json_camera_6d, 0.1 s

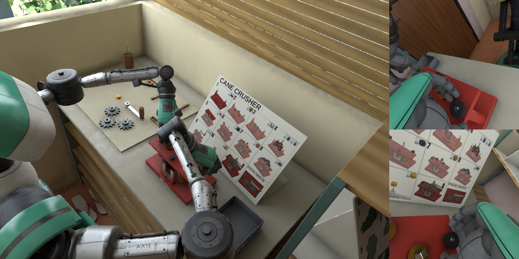R 23 132 907, -9 72 69, 99 1 13, 44, tips 15 17 124, 23 76 126, 7 76 125, -10 40 66, -22 39 60. L -115 19 1009, -10 73 68, -17 -68 71, 44, tips 15 -17 124, 23 -76 125, 6 -76 125, -10 -40 66, -21 -39 60. Base. Camera 846, 9 -72 -68
{"right": {"position": [0.023, 0.132, 0.907], "rotation": [-0.084, -0.694, 0.715, 0.992, 0.010, 0.125], "gripper": 0.044, "thumb": [0.015, 0.017, 0.124], "index": [0.023, 0.076, 0.126], "middle": [0.007, 0.076, 0.125], "ring": [-0.010, 0.040, 0.066], "little": [-0.022, 0.039, 0.060]}, "left": {"position": [-0.115, 0.019, 1.009], "rotation": [-0.981, 0.038, -0.192, -0.166, -0.683, 0.711], "gripper": 0.044, "thumb": [0.015, -0.017, 0.124], "index": [0.023, -0.076, 0.125], "middle": [0.006, -0.076, 0.125], "ring": [-0.010, -0.040, 0.066], "little": [-0.021, -0.039, 0.060]}, "base": [0.000, 0.000, 0.000]}

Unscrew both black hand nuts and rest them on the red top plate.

{"right": {"position": [0.023, 0.132, 0.906], "rotation": [-0.050, -0.687, 0.725, 0.994, 0.035, 0.102], "gripper": 0.044, "thumb": [0.015, 0.018, 0.124], "index": [0.023, 0.077, 0.125], "middle": [0.007, 0.076, 0.125], "ring": [-0.010, 0.040, 0.065], "little": [-0.021, 0.039, 0.060]}, "left": {"position": [-0.116, 0.019, 1.008], "rotation": [-0.984, 0.018, -0.178, -0.141, -0.688, 0.712], "gripper": 0.044, "thumb": [0.015, -0.017, 0.124], "index": [0.023, -0.076, 0.125], "middle": [0.006, -0.076, 0.126], "ring": [-0.010, -0.040, 0.066], "little": [-0.021, -0.039, 0.059]}, "base": [0.000, 0.000, 0.000]}
